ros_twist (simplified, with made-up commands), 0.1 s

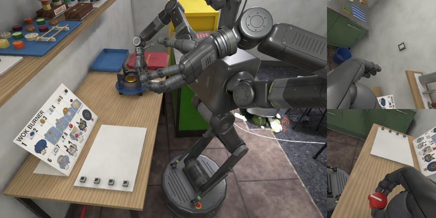R 167 -489 175, -22 22 -95, 67 74 2, 27, tips 15 25 124, 24 67 126, 6 68 125, -10 42 56, -22 42 51. L 378 215 684, 68 -72 -16, -64 -68 36, 96, tips 15 12 123, 21 -106 124, 4 -106 125, -13 -107 122, -28 -104 102. Base. Camera 527 593 901, -30 -67 -68, -91 42 -1

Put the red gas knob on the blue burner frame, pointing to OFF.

right_twist: {linear: {x: -0.169, y: -0.107, z: -0.052}, angular: {x: 0.01, y: -0.02, z: 0.35}}
right_gripper: {position: 0.012}
right_thumb: {thumb_x: 0.000, thumb_y: 0.000, thumb_z: 0.000}
right_index: {index_x: 0.000, index_y: 0.000, index_z: 0.000}
right_middle: {middle_x: 0.000, middle_y: 0.000, middle_z: 0.000}
right_ring: {ring_x: 0.000, ring_y: 0.000, ring_z: 0.000}
right_little: {little_x: 0.000, little_y: 0.000, little_z: 0.000}
left_twist: {linear: {x: 0.000, y: 0.000, z: 0.000}, angular: {x: 0.00, y: 0.00, z: 0.00}}
left_gripper: {position: 0.096}
left_thumb: {thumb_x: 0.000, thumb_y: 0.000, thumb_z: 0.000}
left_index: {index_x: 0.000, index_y: 0.000, index_z: 0.000}
left_middle: {middle_x: 0.000, middle_y: 0.000, middle_z: 0.000}
left_ring: {ring_x: 0.000, ring_y: 0.000, ring_z: 0.000}
left_little: {little_x: 0.000, little_y: 0.000, little_z: 0.000}
cmd_vel: {linear: {x: 0.000, y: 0.000}, angular: {z: 0.00}}
